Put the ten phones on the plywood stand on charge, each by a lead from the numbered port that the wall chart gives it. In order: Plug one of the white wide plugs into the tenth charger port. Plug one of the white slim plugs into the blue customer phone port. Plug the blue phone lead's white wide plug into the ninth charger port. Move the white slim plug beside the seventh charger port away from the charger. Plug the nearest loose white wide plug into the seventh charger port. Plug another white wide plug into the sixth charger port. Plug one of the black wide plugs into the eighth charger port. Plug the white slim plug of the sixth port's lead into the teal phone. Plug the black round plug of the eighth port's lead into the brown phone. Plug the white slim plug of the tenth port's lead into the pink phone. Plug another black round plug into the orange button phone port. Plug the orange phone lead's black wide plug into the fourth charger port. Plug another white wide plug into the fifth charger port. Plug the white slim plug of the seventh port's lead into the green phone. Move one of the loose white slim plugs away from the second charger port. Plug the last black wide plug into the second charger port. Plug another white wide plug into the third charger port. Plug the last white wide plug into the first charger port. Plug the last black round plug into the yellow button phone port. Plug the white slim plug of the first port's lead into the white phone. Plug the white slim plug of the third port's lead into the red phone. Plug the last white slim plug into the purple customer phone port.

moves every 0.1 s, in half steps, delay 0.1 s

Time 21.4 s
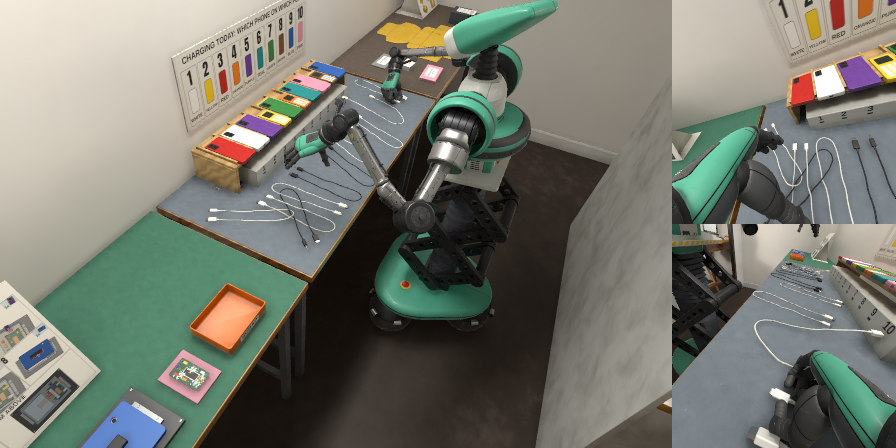C546 R584758698534591476439501420008t519530606i518564608m506543574r490540566l479539559e639686682 L488706510500598517600500496096t515512623i521394624m504394625r487393622l472396602e565711460

hold
hold
Rt498498501
R502506501500502500500t499501501i500499501
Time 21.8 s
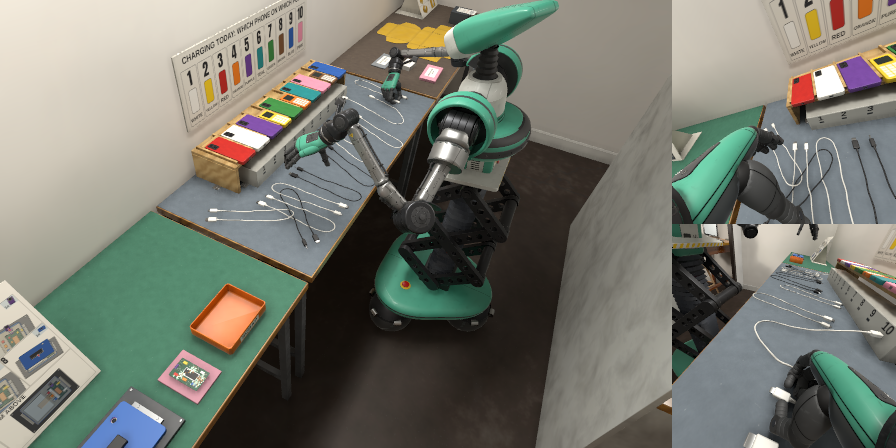C546 R584758698533591474439500420008t518531606i518564607m506543574r490540566l479539559e638687682 L488706510500598517600501496096t515512623i521394624m504394625r487393622l472396602e565711460

R503502503500510500500t499504500i500496500
R503498505500516498500
R503498503500514498500i501495500
R500500500t500502500i500495500
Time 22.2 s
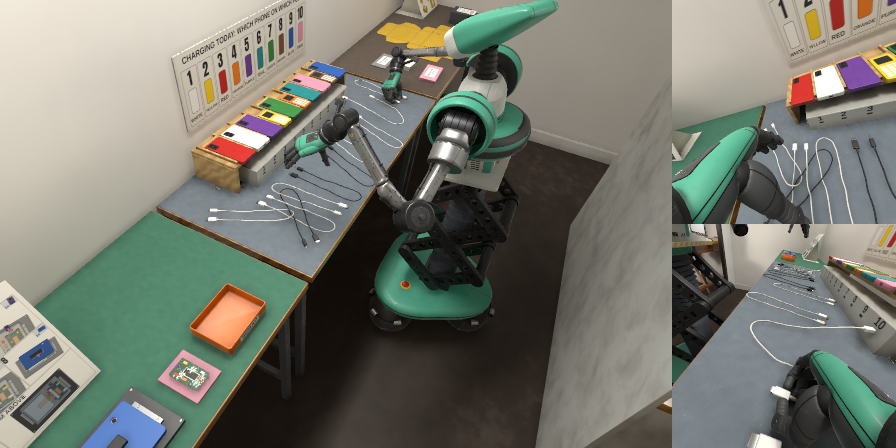C546 R584757698532591472434500424004t517533606i518561608m506543574r490540566l479539559e640686682 L488706510500598517600500496096t515512623i521394624m504394625r487393622l472396602e565711460

R500502500t500499500i500499500
R500504500t501503497i501495497m500500499r500500499l500500499
R502508500t501510494i502490494m500500497r500500497l500500497
R502510500t502516491i503485491l501500497
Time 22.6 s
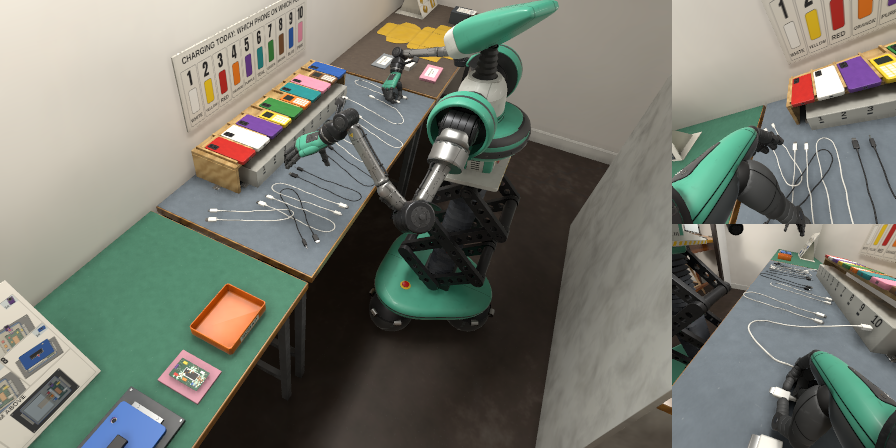C546 R584758698531591471432500426002t518534605i518559607m506543574r490540565l479539559e641686682 L488705510500598517600501496096t515512623i521394624m504394625r487393622l472396602e565711460

R502500501i503486492m500500497r500500497
R502488501t502517492i503485492m500500497r500500497l501501498
R502468500500502500500t502517491i503484491m500500497l501500498
R500452500500508500500t501513493i503487493m500500497r500500497l500500498
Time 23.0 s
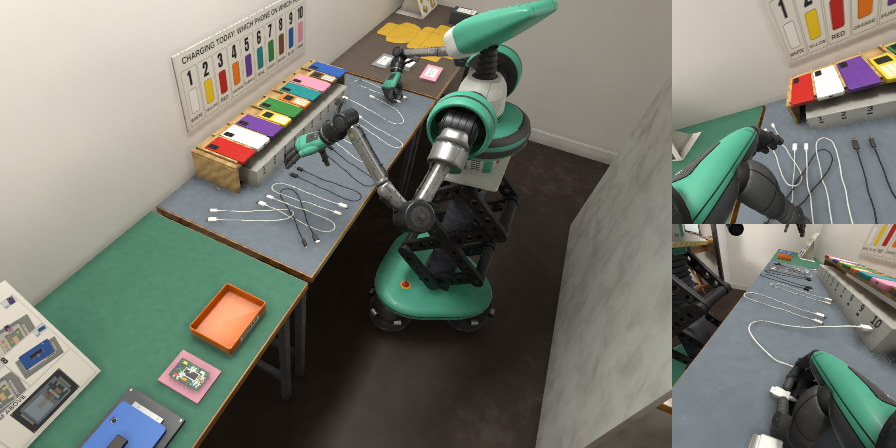C546 R584756698532590471432500426001t518535606i518559608m506544570r490540561l479540556e642686682 L488706510500599517600500496096t515512623i521394624m504394625r487393622l472396602e565711460

R498440499500516500500t500508495i502491495m500500497l500500498
R493432496500524500500t500507496i502492496m500500497r500501497l500500498
R485444491498538500500m500500497l500501498
R478464487498550500500m500500497r500501498l500501498
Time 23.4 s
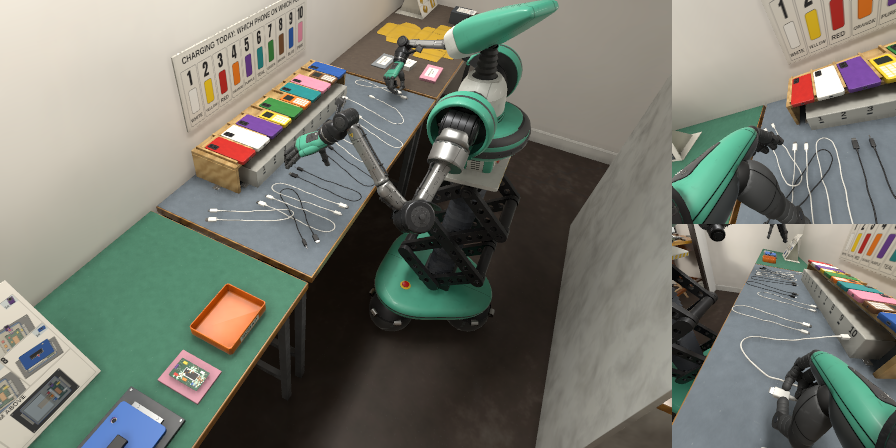C546 R583743697527591468422501437001t518535606i519558608m507544566r490541558l479540553e649681683 L488705510500598517600501496096t515512623i521394624m504394625r487393622l472396602e565711460

R473478484500556500500t501509496i501491495m500501498r500501498
R470482481500560502500t501511495i501489494l500501499
R468484479499560502500t502513494i502488493m500501499r499501499
R468486479499560502500t502514492i503486491r499502499
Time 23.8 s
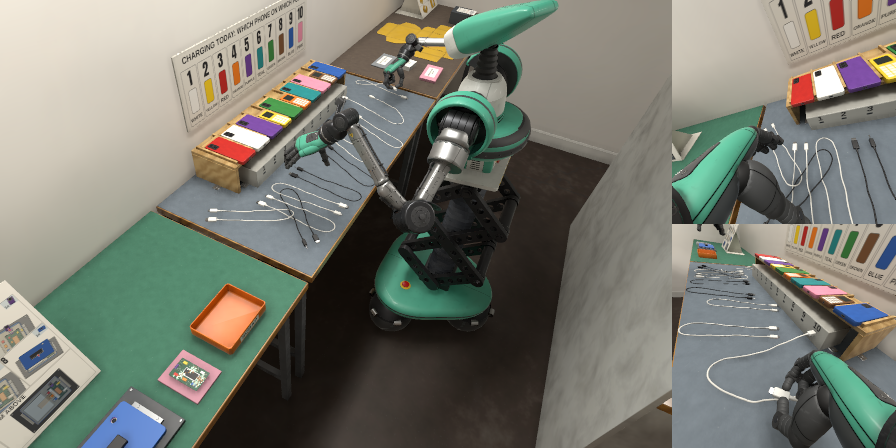C546 R576738694511591459403501474002t518535606i519558608m507544563r490542556l478541551e662677682 L488706510500598517600500496096t515512623i521394624m504394625r487393622l472396602e565711460

R468486481500562502500t502516491i502485490
R470486481500562500500i500484489
R470486479500560500500
R468486477500560502500t502517490
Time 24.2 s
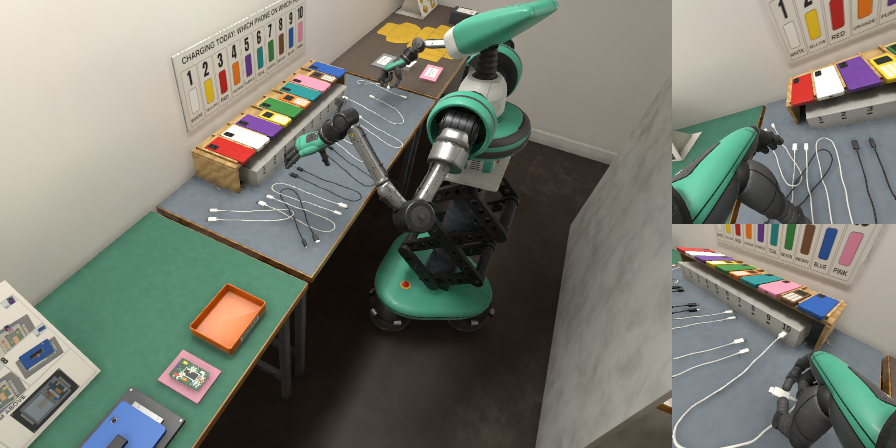C546 R570736690495591458401501514002t518535606i518558608m507545563r490543556l478541551e672674680 L488705510500598517600500496096t515512623i521394624m504394625r487393622l472396602e565711460

R469484477500558502500
R472486478498556500500
R470486479498556500500
R468486479500558500500
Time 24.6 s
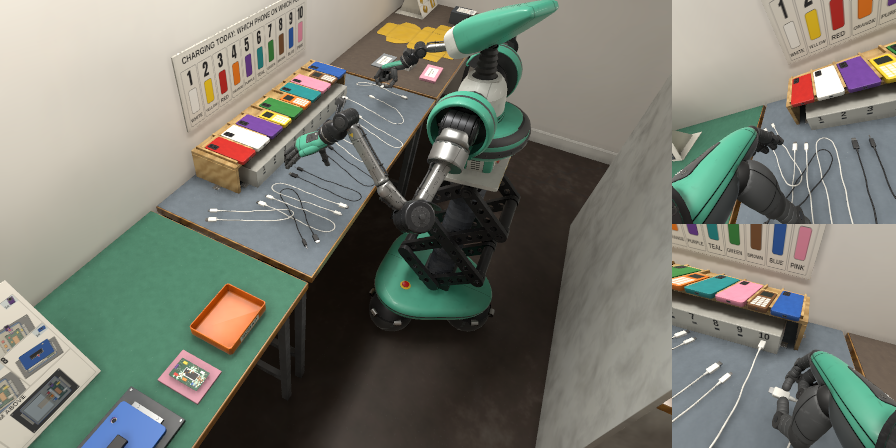C546 R562733685476591465419501558002t517535606i519558608m507545563r490543556l478541551e676672678 L488705510500598517600501496096t515512623i521394624m504394625r487393622l472396602e565711460

R468486479500558500500
R468486479500560502500
R473486484500552502500e450508515
R481490488500538502500e455502511
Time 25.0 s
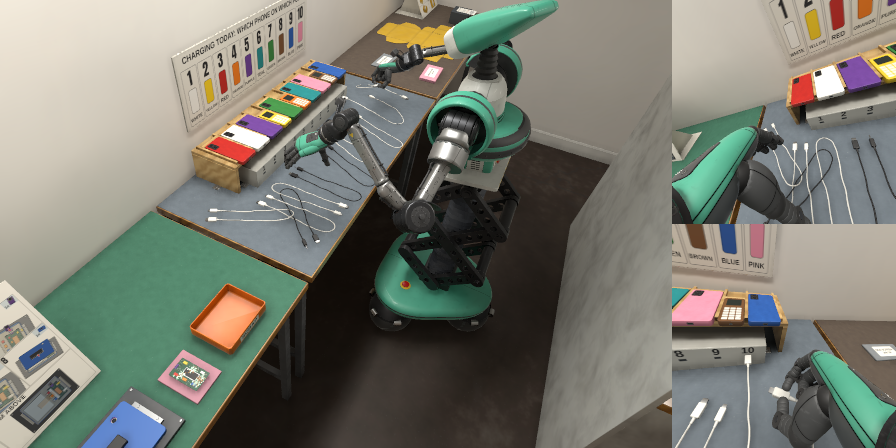C546 R554730681463590478450500587002t517535606i519558608m507545563r490543556l478541551e670674680 L488705510500599517600501496096t515512623i521394624m504394625r487393622l472396602e565711460

R488494493502522500500
Rt502514492i503486491
Rt502510495i502490494l500501499
Rt501507496i502492495
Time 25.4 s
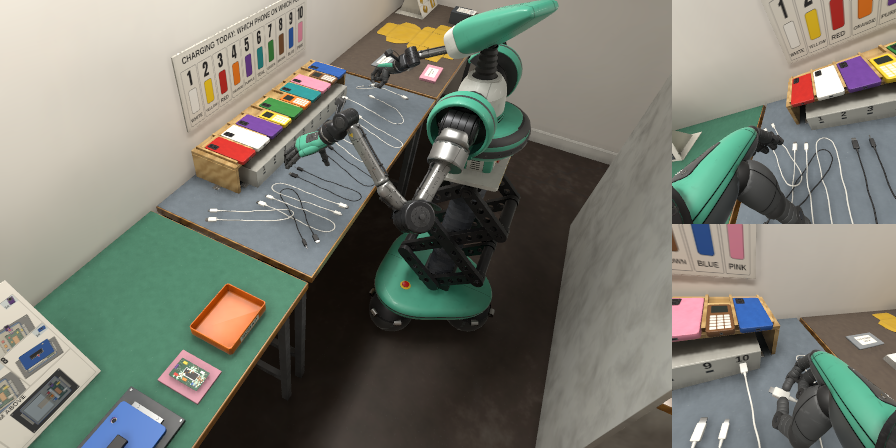C546 R552729680460590484462500593002t518535606i518558608m507545563r490543556l478542551e664675682 L488706510500598517600500496096t515512623i521394624m504394625r487393622l472396602e565711460

hold
R497498503500504500500l501500500
R491498504500512500500
R482498509500522500500
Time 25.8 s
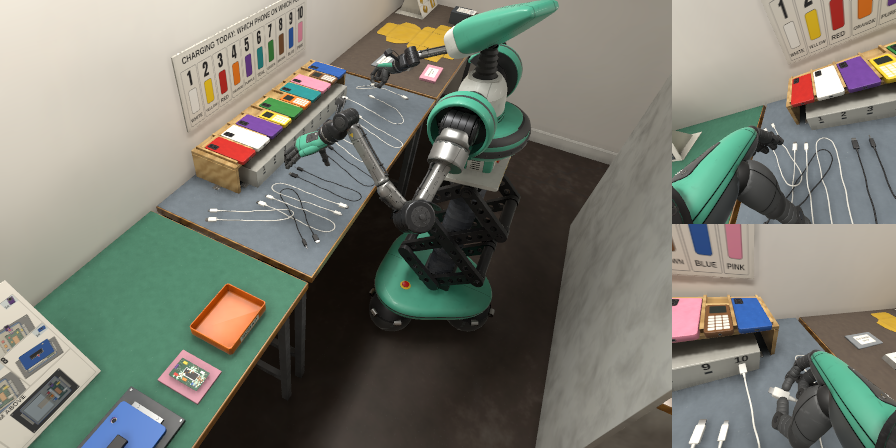C546 R552729680460590485463500593002t518534606i519558608m507545563r490543555l478542550e664675682 L488705510500598517600501496096t515512623i521394624m504394625r487393622l472396602e565711460

R470496514500534500500
R461494518500546500500
R453494520500554500500t501508496
R448494521500558500500t501510495i501490494
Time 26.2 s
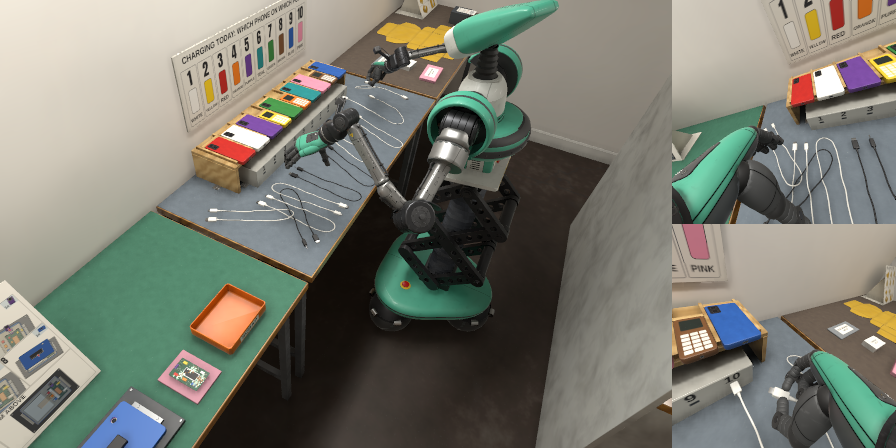C546 R545728684457590496492500600002t518534606i519558608m507545563r490543556l478542550e652677684 L488705510500599517600501496096t515512623i521394624m504394625r487393622l472396602e565711460

R448494523500560500500t502512494i502489493
R448496523500554500500t502514493i503487492
R450500523502546500500t502515492i503486491e404506472
R453502520502536500500t502517491i503484489e425502473
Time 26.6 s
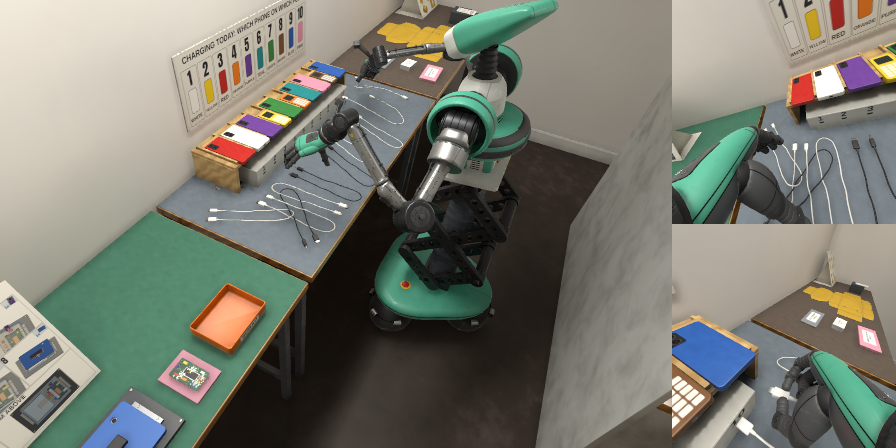C546 R534727690459590513532501595002t518534606i518558608m507545563r490543556l478542550e630681681 L488706510500599517600501496096t515512623i521394624m504394625r487393622l472396602e565711460

R461504518500522500500e443502477
R472508513500512500500
R482506511
R491502506t501512493i503488492
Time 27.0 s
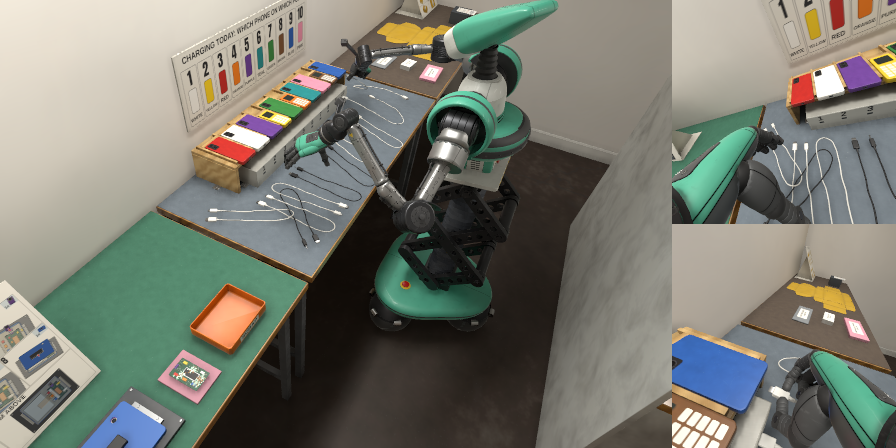C546 R526729693462591519547500588002t518534606i518558608m507545563r490543556l478542550e616681676 L488706510500599517600500496096t515512623i521394624m504394625r487393622l472396602e565711460

R496500501t501508496i502492495m500501499
Rt500507497
hold
Rm500500501
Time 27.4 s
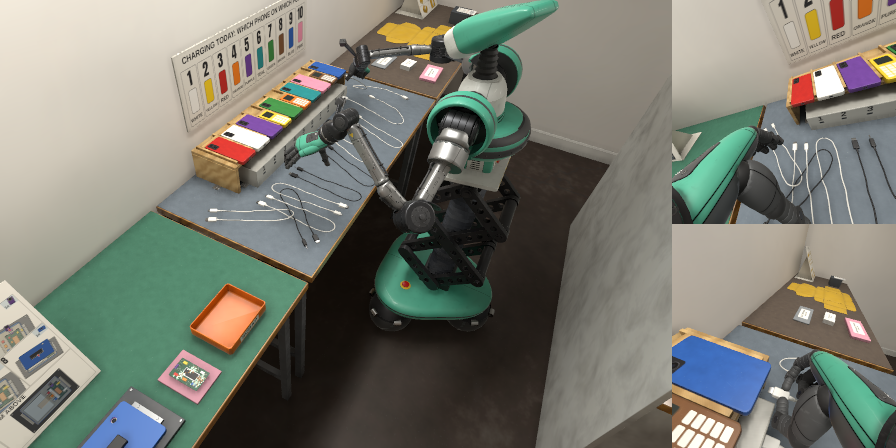C546 R525729694462590520546500589002t518534606i519558608m506546562r490543556l478542550e615682675 L488705510500598517600501496096t515512623i521394624m504394625r487393622l472396602e565711460

R499498502501502496500
R495496503500504490500
R492496502500504490500
R492498502
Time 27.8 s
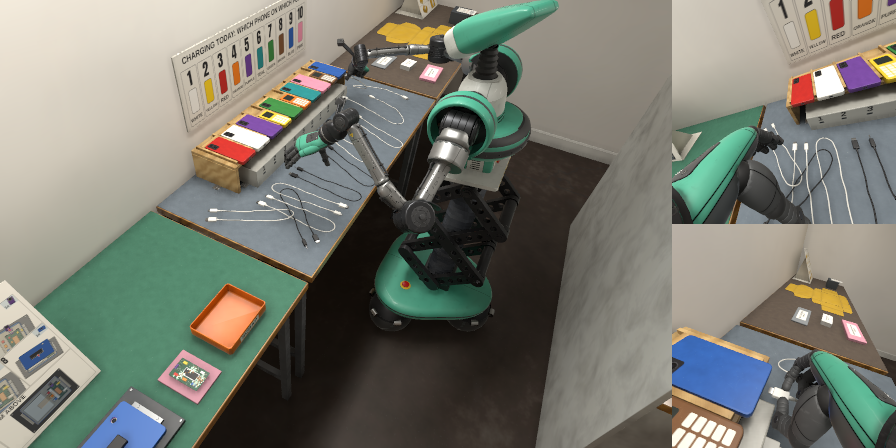C546 R525729694466592520548499588002t518534606i519558608m506546563r490543556l478542550e613681674 L488705510500598517600501496096t515512623i521394624m504394625r487393622l472396602e565711460

R493500504
R493498506
R495500503
R497502503
